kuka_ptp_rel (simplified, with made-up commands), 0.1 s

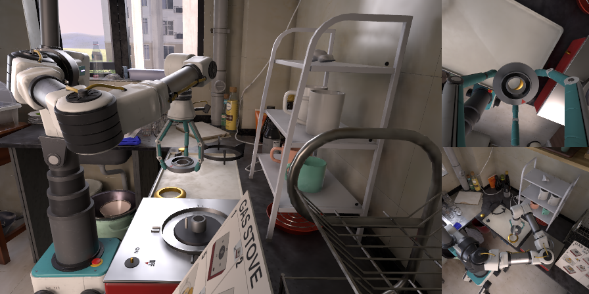R joints 84 53 -69 116 -93 102 -21, 448 -172 123, 0 1 -100, -13 -99 -1, 96, tips 0 -53 199, 48 28 200, -48 28 199. Torso joints 259. Base. Camera 511 -1002 465, 6 94 -32, 100 -6 3

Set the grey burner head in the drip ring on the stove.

PTP_REL {A1 -0.01, A2 2.67, A3 0.80, A4 -1.14, A5 0.43, A6 0.27, A7 0.18}
GRIP(81.6)
